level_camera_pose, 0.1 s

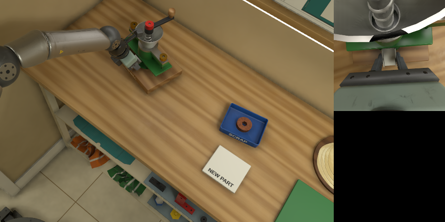R -30 996 760, 35 90 27, 62 0 -79, 36. Base. Camera 1052, 8 87 49, 100 -10 0
R492749440535590527562500421036 B500500500

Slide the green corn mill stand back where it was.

R492749440535590527562500421064
